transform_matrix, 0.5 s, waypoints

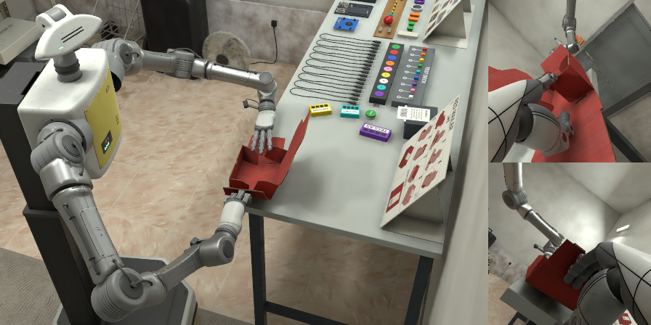R 497 -34 889, 13 69 -71, 12 70 70, 56, tips 13 15 134, 25 87 135, 6 87 135, -12 87 131. L 534 343 815, 10 -46 -88, 3 89 -46, 75, tips 24 -72 110, 35 -160 98, 6 -168 108, -25 -162 97. Base. Camera 742 -1289 2240, -13 73 -67, 99 13 -4
right matrix: -0.984 0.124 0.127 0.497 0.177 0.701 0.691 -0.034 -0.003 0.702 -0.712 0.889; gripper: 0.056; thumb: 0.013 0.015 0.134; index: 0.025 0.087 0.135; middle: 0.006 0.087 0.135; ring: -0.012 0.087 0.131
left matrix: -0.995 0.026 0.099 0.534 -0.022 0.890 -0.455 0.343 -0.100 -0.455 -0.885 0.815; gripper: 0.075; thumb: 0.024 -0.072 0.110; index: 0.035 -0.160 0.098; middle: 0.006 -0.168 0.108; ring: -0.025 -0.162 0.097
base: 0.000 0.000 0.000

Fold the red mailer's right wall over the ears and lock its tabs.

right matrix: -0.984 0.125 0.126 0.500 0.177 0.703 0.689 -0.008 -0.003 0.700 -0.714 0.903; gripper: 0.055; middle: 0.006 0.086 0.135
left matrix: -0.994 0.035 0.102 0.533 -0.012 0.907 -0.420 0.347 -0.107 -0.419 -0.902 0.799; gripper: 0.072; thumb: 0.026 -0.080 0.109; index: 0.036 -0.158 0.101; ring: -0.025 -0.162 0.099
base: 0.000 -0.001 0.000
